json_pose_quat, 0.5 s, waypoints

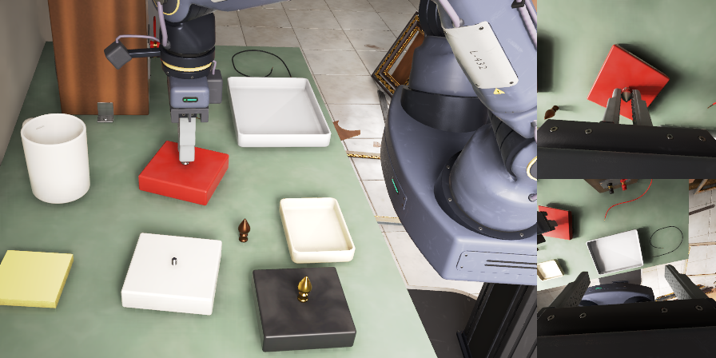R 434 -112 1115, 0 0 -100, 0 -100 0, 110. L 507 136 854, 0 0 -100, 18 -98 0, 15. Camera 432 850 1320, -5 -81 -58, -100 0 9
{"right": {"position": [0.434, -0.112, 1.115], "rotation": [0.000, 1.000, 0.000, -0.001], "gripper": 0.110}, "left": {"position": [0.507, 0.136, 0.854], "rotation": [0.000, -0.996, -0.091, 0.000], "gripper": 0.015}}

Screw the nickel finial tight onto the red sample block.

{"right": {"position": [0.433, -0.112, 1.115]}, "left": {"position": [0.508, 0.136, 0.853], "rotation": [0.000, -0.998, 0.064, 0.000], "gripper": 0.030}}
